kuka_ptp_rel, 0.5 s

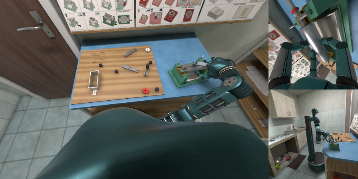R joints 83 38 106 45 -78 -162, 327 -487 110, 76 -3 -65, -28 88 -38, 34, tips 0 -21 150, 30 17 153, -18 10 149. Torso joints 478. Base. Camera 91 -23 534, 45 -16 -88, -34 -94 0

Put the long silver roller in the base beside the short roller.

PTP_REL {A1 0.09, A2 -2.09, A3 -0.61, A4 0.50, A5 1.88, A6 -1.99}
GRIP(18.9)
